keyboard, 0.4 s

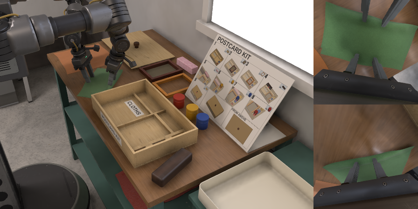R -213 819 1323, -25 97 5, -21 0 -98, 40. L -320 819 1347, 25 97 -5, -21 0 -98, 40. Base. Camera 842, 0 59 81, 100 0 0

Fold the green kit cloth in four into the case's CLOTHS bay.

R> d1 f8 x10 L> d1 f9 x16
